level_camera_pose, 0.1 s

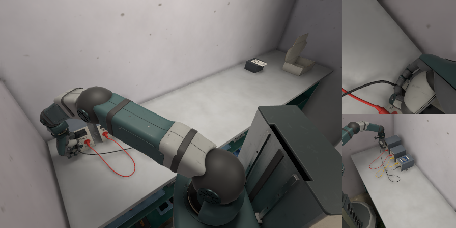R -429 711 533, 44 80 40, -64 60 -49, 0, tips 19 38 105, 20 53 108, 7 44 63. Base. Camera 758, 1 66 75, 100 -1 0
R393678383544580540436560451000t500500500i500500500m500500500 B500500500

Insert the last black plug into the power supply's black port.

R392677384544580540436559452000t501517489i503483487m500500501 B500500499
